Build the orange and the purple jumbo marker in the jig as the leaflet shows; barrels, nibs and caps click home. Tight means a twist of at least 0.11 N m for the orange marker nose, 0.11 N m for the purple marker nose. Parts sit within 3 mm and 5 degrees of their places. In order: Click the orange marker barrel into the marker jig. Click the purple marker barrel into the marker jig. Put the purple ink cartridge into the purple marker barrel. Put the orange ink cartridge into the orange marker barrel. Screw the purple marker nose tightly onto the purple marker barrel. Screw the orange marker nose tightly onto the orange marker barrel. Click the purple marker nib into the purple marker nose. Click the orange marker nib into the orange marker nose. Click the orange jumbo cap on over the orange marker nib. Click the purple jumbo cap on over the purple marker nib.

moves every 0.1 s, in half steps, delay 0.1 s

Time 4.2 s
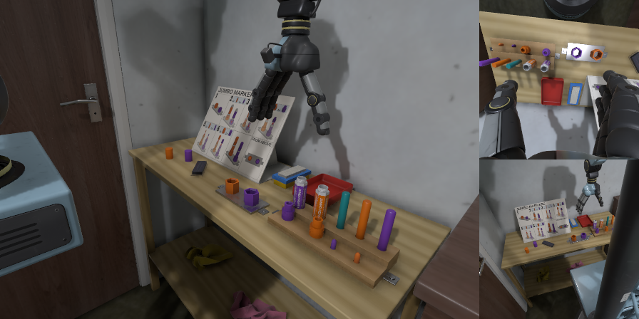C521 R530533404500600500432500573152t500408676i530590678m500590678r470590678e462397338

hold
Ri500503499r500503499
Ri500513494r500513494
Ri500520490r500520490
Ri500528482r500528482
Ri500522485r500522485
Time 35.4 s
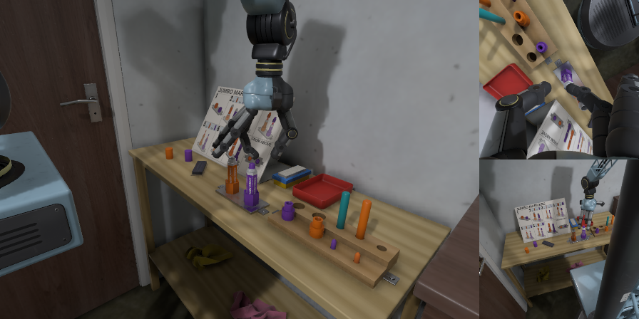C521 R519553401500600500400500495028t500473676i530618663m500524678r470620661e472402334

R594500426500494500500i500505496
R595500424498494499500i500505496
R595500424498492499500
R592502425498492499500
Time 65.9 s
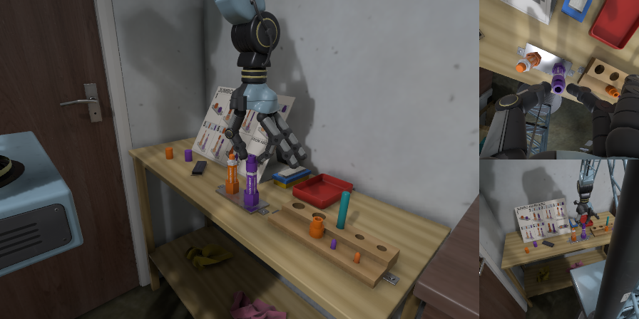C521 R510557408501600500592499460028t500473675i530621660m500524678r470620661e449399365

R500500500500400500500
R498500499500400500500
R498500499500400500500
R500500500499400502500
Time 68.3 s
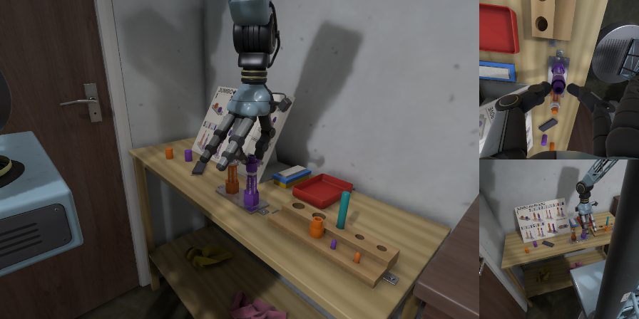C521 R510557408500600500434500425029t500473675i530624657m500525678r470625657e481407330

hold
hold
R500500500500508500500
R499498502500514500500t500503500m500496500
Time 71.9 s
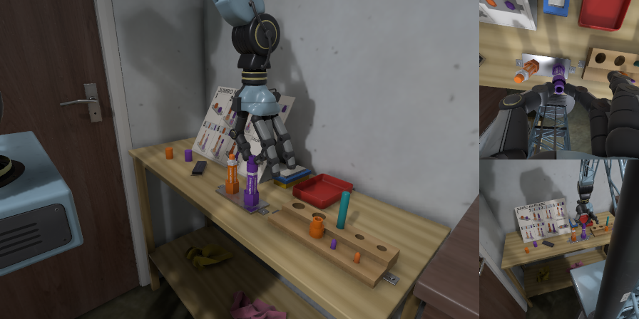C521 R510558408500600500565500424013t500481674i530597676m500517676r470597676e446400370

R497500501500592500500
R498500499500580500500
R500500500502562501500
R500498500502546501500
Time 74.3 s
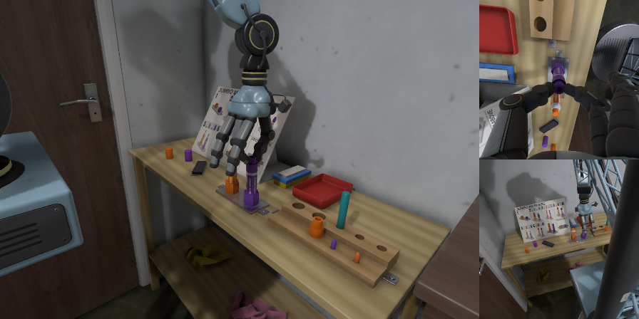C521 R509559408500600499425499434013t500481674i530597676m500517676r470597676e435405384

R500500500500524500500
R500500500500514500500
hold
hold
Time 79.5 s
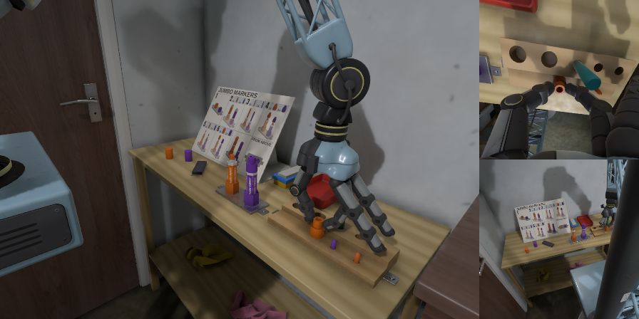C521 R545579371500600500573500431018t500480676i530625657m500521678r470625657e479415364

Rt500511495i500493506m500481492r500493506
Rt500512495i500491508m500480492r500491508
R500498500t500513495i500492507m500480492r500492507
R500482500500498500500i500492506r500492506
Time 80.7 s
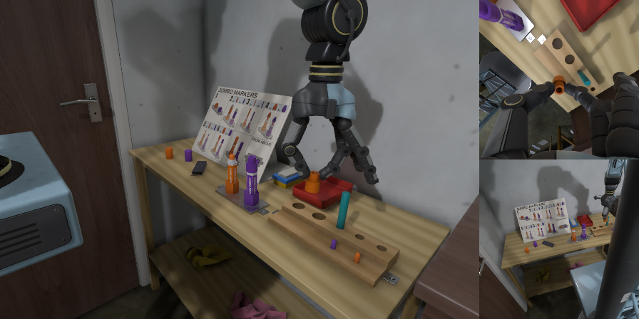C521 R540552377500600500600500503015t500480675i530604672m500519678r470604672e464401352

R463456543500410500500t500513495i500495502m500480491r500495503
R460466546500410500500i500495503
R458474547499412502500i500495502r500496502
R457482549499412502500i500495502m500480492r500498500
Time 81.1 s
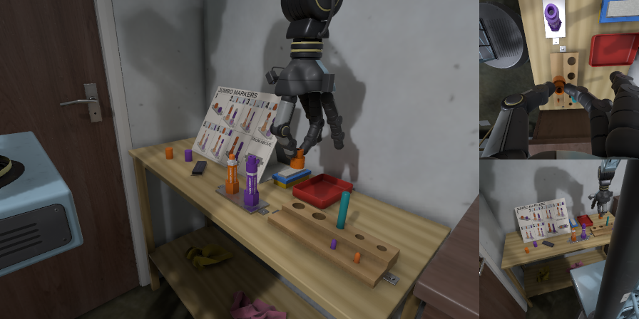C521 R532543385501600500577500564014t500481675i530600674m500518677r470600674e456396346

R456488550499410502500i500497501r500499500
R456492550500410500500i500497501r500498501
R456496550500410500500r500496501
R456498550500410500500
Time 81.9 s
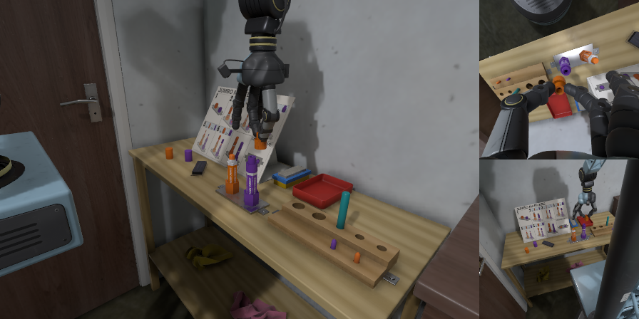C521 R512541407500600499458501591014t500481675i530594676m500518678r470594676e452395345

R447508561500412500500
R443518564500414500500
R443528564502420501500
R458538547502438501500
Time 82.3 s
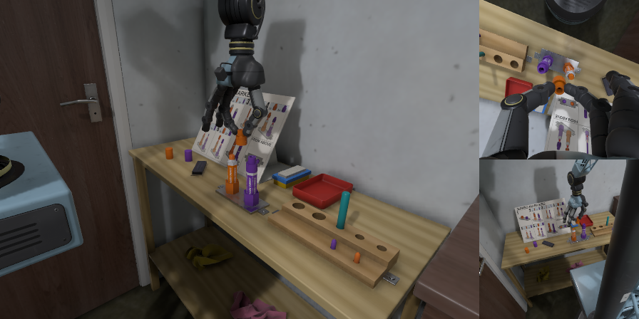C521 R501543420501600499412501548014t500481675i530594676m500518678r470594676e453396348

R475540527500458500500
R489528510500480500500
R498510503502494501500
Rt500510496m500483493
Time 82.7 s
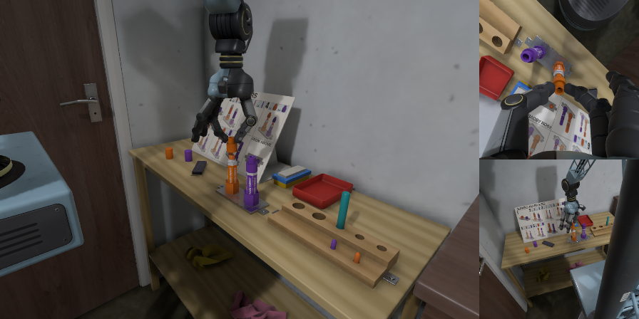C521 R496550425501600499403501523014t500481675i530594676m500518678r470594676e458399352

Rt500506498m500489496r500500501
R500500500500500500500t500505498m500491497
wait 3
R500502496
R501506494501500503500
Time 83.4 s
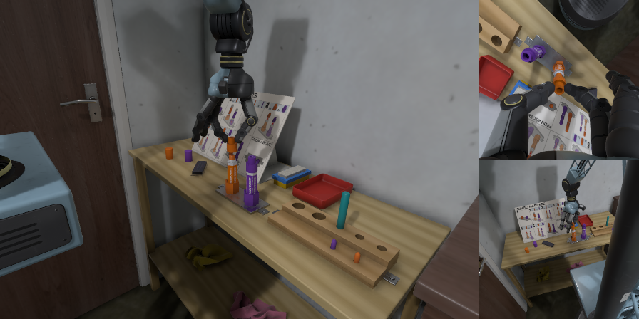C521 R496550425500600500403500523016t500480676i530594676m500519678r470594677e458399352

R501508494502500504500
R500508496
R499512497
R500514500
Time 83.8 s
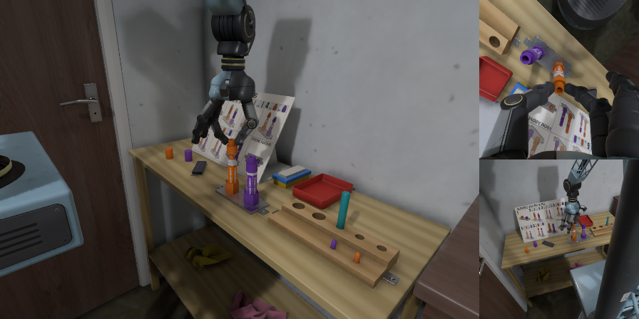C521 R496551424499600501403498523016t500480676i530594676m500519678r470594677e460399351

R502516501
R501512498
R498510499
R500508500
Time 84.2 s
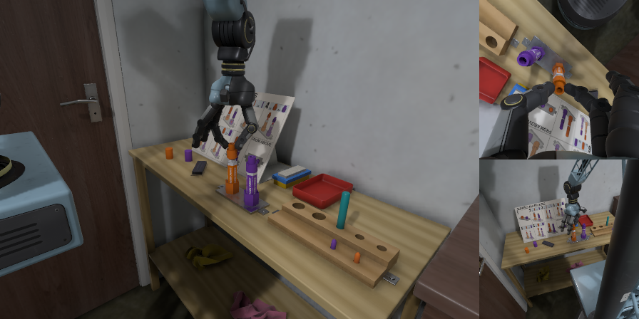C521 R496554424498600501403498523016t500480676i530594676m500519678r470594677e461400353

R500508500
R500506500500502500500
R500502500500512500500
R498500499500524500500t500507498m500490497
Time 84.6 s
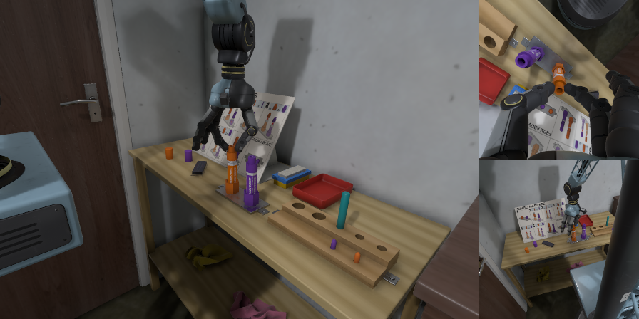C521 R496556424498600501403498524015t500480676i530594676m500519678r470594677e462401353

R498500499500542500500t500506498m500491497
R498500499500560500500m500490497
R500500500498578499500t500508497m500488495r500500499
R500500500498588499500t500510496m500485494
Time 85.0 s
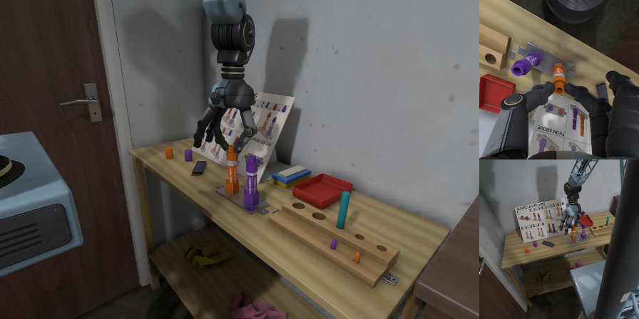C521 R496556424499600501414498550015t500480676i530594676m500519678r470594677e460400355

R500502500498594499500t500511496m500483493
R498500499498596499500t500512496m500481493r500501500
R499500502498596499500t500513495m500480492
R499500502500596500500
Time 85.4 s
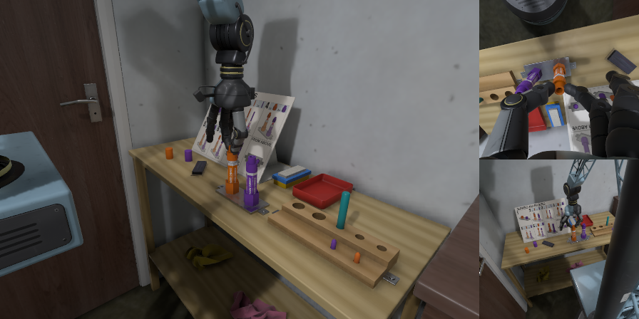C521 R496556424500600500463500593015t500481675i530594676m500519677r470594676e454399360

R500500500500598500500
R500500500500598500500
R499500502500598500500
R500500500500598500500
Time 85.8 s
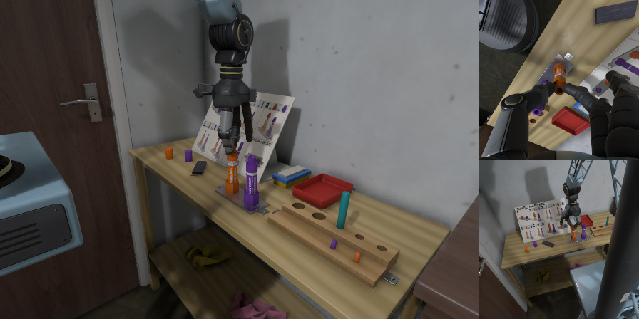C521 R496556424500600500533500595014t500481675i530594676m500519677r470595676e449399364

R500500500500596500500
R500500500500596500500
R500500500500598500500
R500500500500598500500
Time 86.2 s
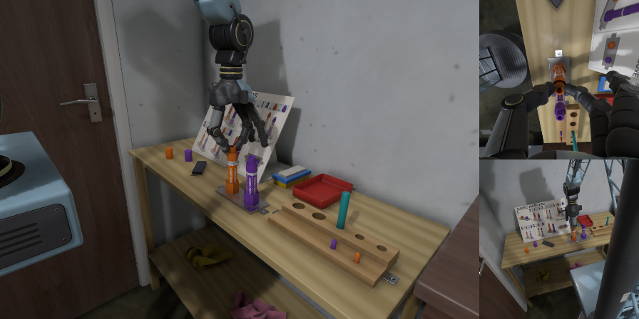C521 R496556424500600500586500551014t500481675i530594676m500519677r470595676e444399369

R500500500500598500500
R498500499500576500500
R498500499500538500500
R498500499
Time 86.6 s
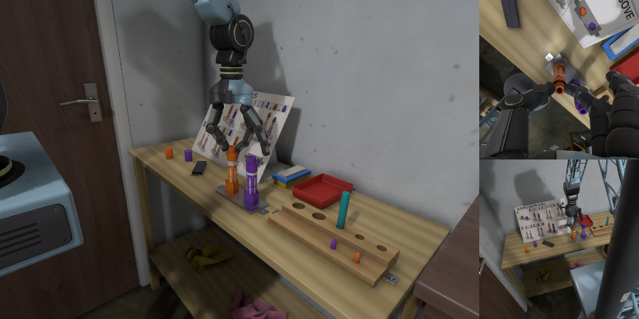C521 R496556425500600500599500487014t500481675i530594676m500519677r470595676e440400373

hold
hold
R498500499500494500500t500506498m500490497
R498500499500486500500t500499500m500499500
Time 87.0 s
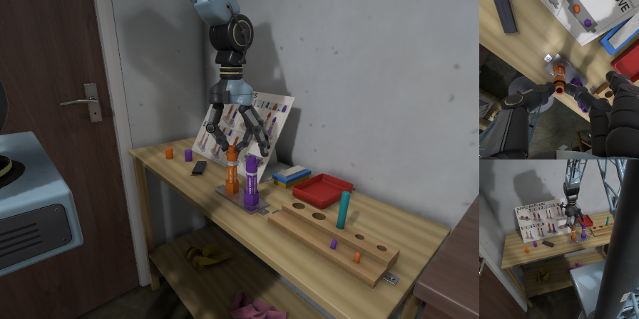C521 R496556425501600500598499482014t500481675i530594676m500519677r470595676e439400373

R498500499499474502500m500501500
R501500498499462502500t500499500
R501500498500438500500t500499500m500500499
R501498498500414500500t500499500m500500499
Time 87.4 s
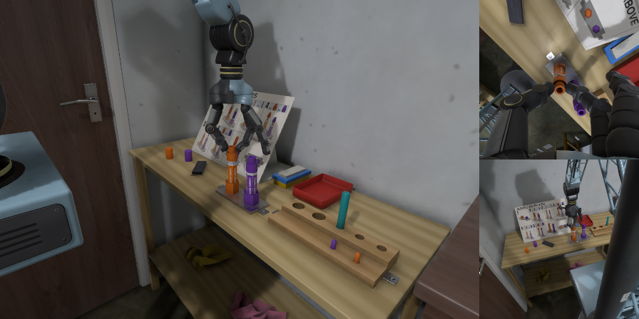C521 R496556425500600500600500504018t500479676i530594676m500521678r470595676e441400372

R501498498500402500500t500495500i500502499m500505500r500502499
R503498499500402500500t500493500i500515492m500505500r500515492
R501498498500402500500t500493500i500517491r500517491
R500498500500402500500t500497500i500517490m500501500r500520488
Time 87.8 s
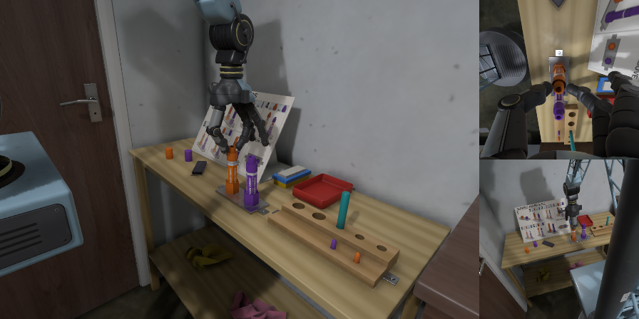C521 R496556424500600500574500567027t500474676i530601673m500525678r470602673e445399368

R500500500500402500500i500515490r500516489
R500500500500402500500i500513490r500513490
R499500497499402502500i500511492r500508493
R499500497499402502500
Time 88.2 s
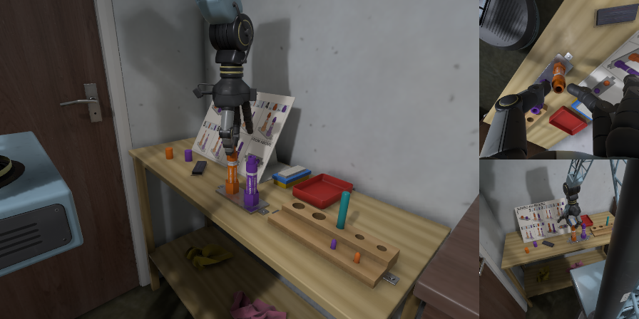C521 R496556424500600500511500599030t500472676i530620661m500525678r470622660e450399363

R500500500500402500500r500502498
R500500500500400500500i500501499r500504496
R498500499500400500500
R501500498500402500500e519502484
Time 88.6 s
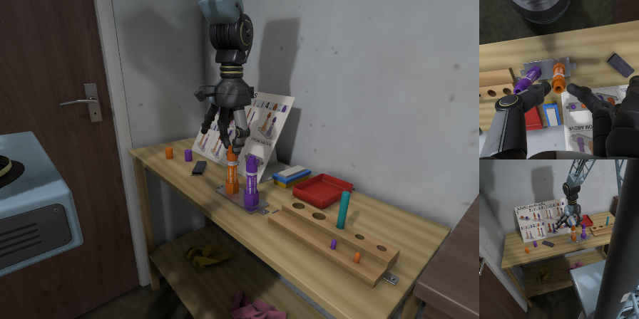C521 R496556424500600500442500582029t500472676i530624657m500525678r470621660e456400359

R501500498500402500500r500503497
R500500500500402500500
R501500498500402500500
R501500498500402500500r500503497
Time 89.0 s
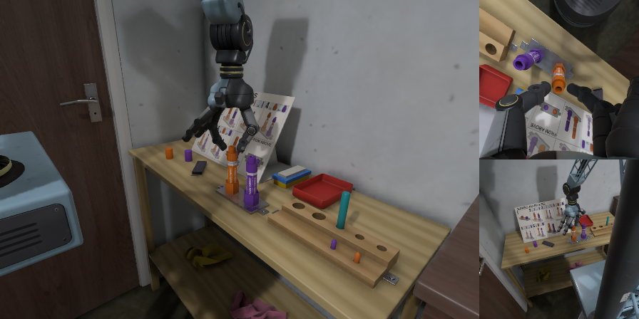C521 R496556424500600500403500524029t500472676i530625657m500525678r470620661e460400355

R500500500500402500500
R500502500500402500500
R501500498500402500500r500503497
R500500500500400500500
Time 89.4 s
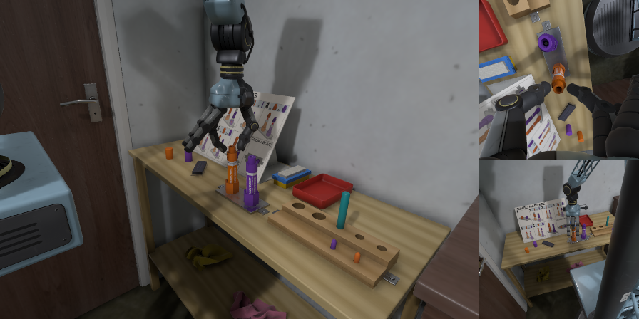C521 R496556424500600500411500454029t500472676i530625657m500525678r470619662e467402350

R502500501500404500500r500503497
R502500501500438500500r500506494
R500500500
Rr500507494
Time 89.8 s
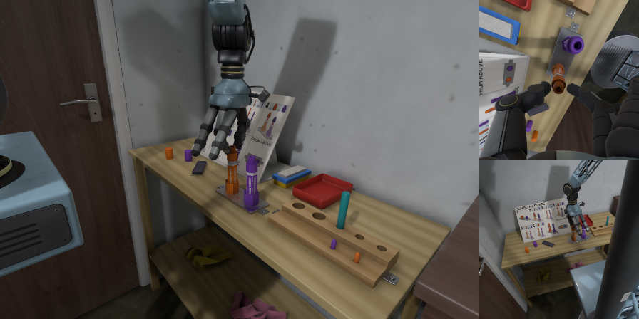C521 R496556424500600500449500414029t500472676i530625657m500525678r470618663e473404345

hold
Rt500502500
R500500500500506500500t500505500m500496500
R500500500500512500500m500492500
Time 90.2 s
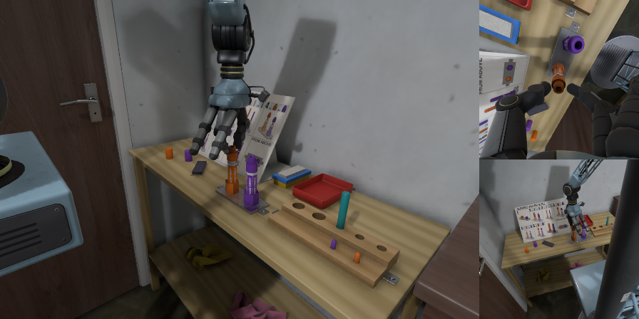C521 R496556424500600500448500415029t500473676i530625657m500525678r470624658e473405345

R500500500500520500500t500505500m500496500
R498500499500528500500t500505500m500496500
R497500501500540500500t500505500m500496500
R498500499500554500500t500504498i500499501m500494498
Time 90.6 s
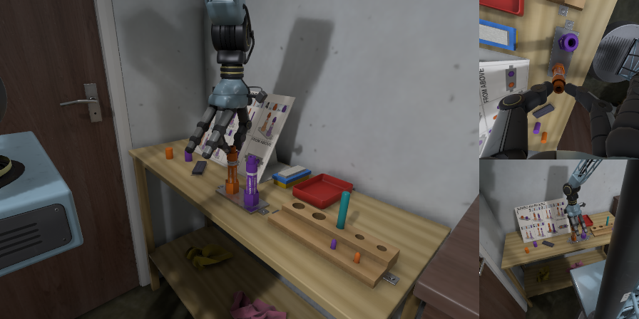C521 R496556424500600500434500425019t500478676i530625657m500520678r470624657e472404346

R498502499500574500500t500513495i500494505m500480492r500497503
R500502500500590500500t500521490i500493506m500469484r500493506
R500500500500598500500t500523489i500493506m500467483r500491508
R500500500500598500500t500524489i500492506m500467483r500492507
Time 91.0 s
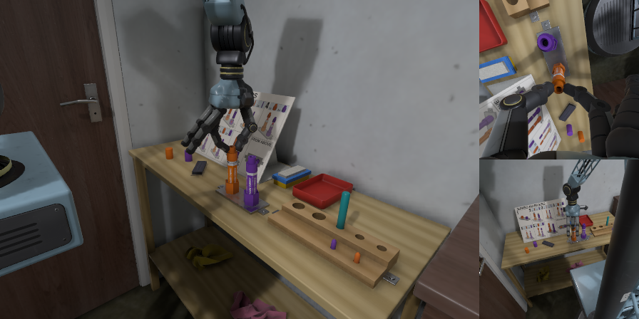C521 R496556424500600500404500472014t500479675i530619661m500517677r470621661e467402350

R500500500500598500500i500492506r500492506
R500500500500600500500i500492506r500492505
R500500500500600500500i500492505r500494504
R500500500500600500500t500523490i500492505m500466483r500493504
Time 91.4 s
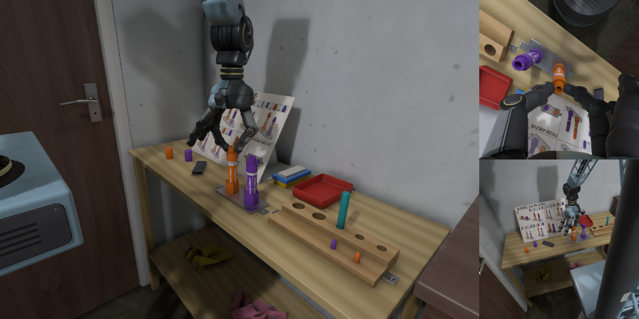C521 R496556424500600500409500542013t500480675i530611668m500517677r470610669e461401355

R500500500500598500500i500493504r500492505
R500500500500598500500i500493504
R499500502500598500500i500494503r500494503
R499500502498600499500
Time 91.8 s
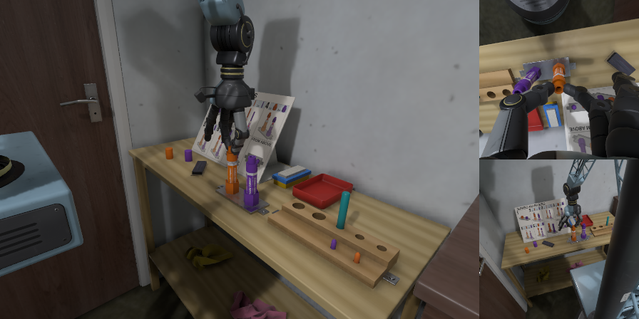C521 R496557424499600500460499592013t500480675i530602673m500517677r470602673e456400360

R500500500498600499500i500496502
R500500500500598500500i500496502r500497501
R502500501500598500500
R502500501500600500500r500496502
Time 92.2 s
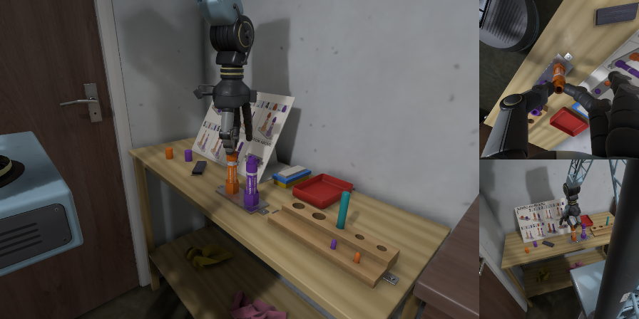C521 R496557424500600500530500595013t500480675i530597675m500517677r470598675e451400364

R500500500500600500500
R500500500500598500500
R500500500500598500500
R500500500500600500500
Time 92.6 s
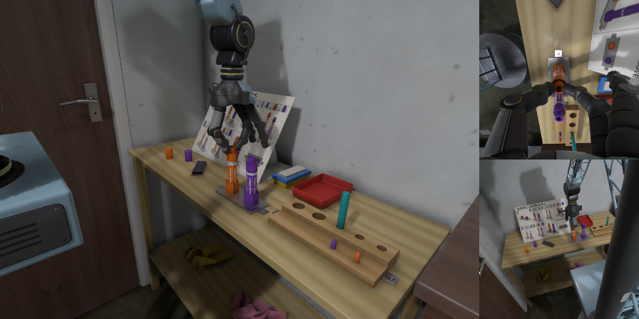C521 R496557425500600500586500551013t500480675i530596676m500517677r470595676e446400368

R500500500500600500500
R500500500500592500500e472504527
R500500500500558500500
R500500500500522500500
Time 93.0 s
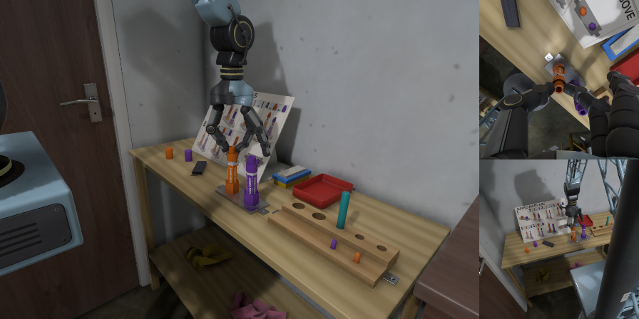C521 R496557425500600500599500486013t500480675i530596676m500517677r470595676e440400373

hold
hold
R500500500499494502500t500517493i500499500m500474488
R500500500499486502500t500506498m500490497
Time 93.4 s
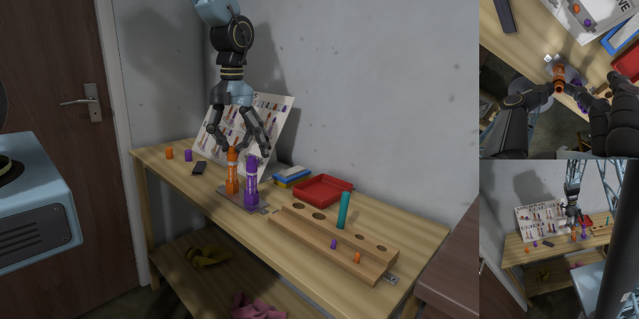C521 R496557425500600500598500482013t500480675i530596676m500517677r470595676e439400374

R500500500500476500500t500499500i500501500m500500501
R500498500500462500500i500501500m500501500
R500500500500438500500t500499500
R500500500500416500500m500500499
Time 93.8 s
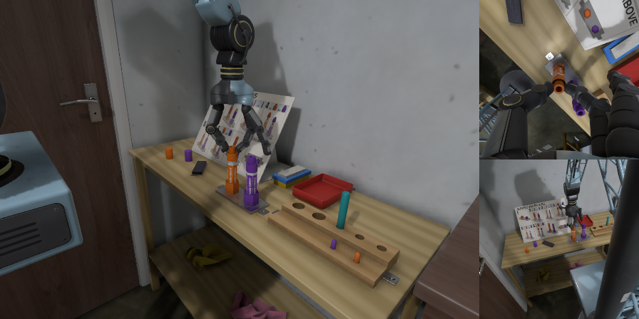C521 R496557425500600500600500505018t500478675i530596676m500519678r470595676e440400373

R500498500500404500500t500497499m500502499
R500496500500400500500t500496499m500503499
R500498500500400500500m500503500
R498500499500402500500t500498500i500506497m500503500r500507497
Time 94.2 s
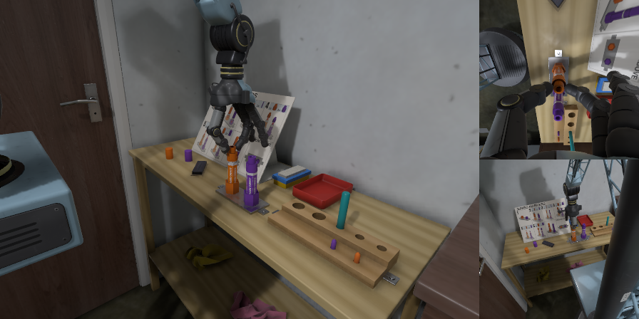C521 R496556425500600500574500568022t500476675i530596676m500521677r470595676e445399369

R498500499500402500500t500499501i500516491m500502501r500517491
R500500500500402500500t500499501i500521487m500502501r500521487
R501500498500402500500t500499501i500519487r500518487
R499500497498402499500r500514489
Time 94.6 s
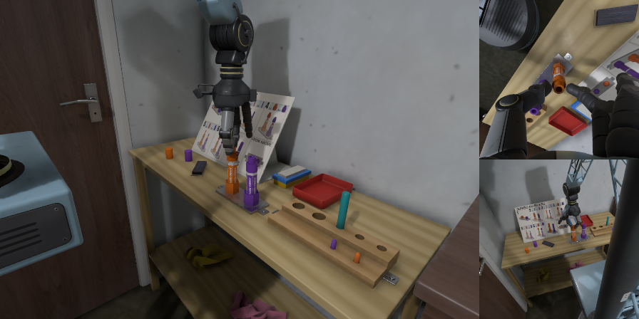C521 R496556425500600500511500599027t500474675i530613667m500524678r470612667e450399364

R498500499498402499500i500509493m500501500r500510492
R498500499500402500500
R501500498499402502500
R501500498499402502500i500502498r500501499
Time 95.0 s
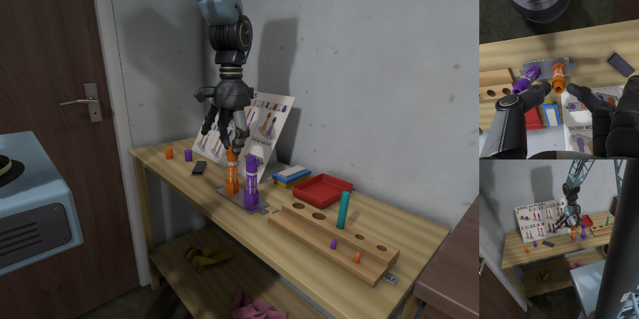C521 R496556424500600500443500582028t500473676i530623659m500525678r470624658e455400360

R500500500500402500500
R500500500500402500500
R500500500500402500500i500503497
R502500501500402500500
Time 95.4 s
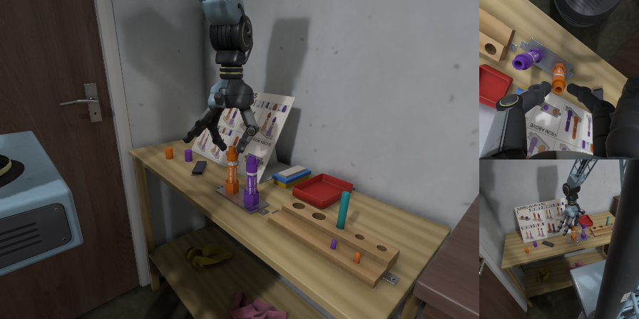C521 R496556424500600500403500524029t500473676i530622659m500525678r470625657e461401355

R500500500500402500500e527508479
R501500498500402500500
R500500500500402500500
R502500501500400500500
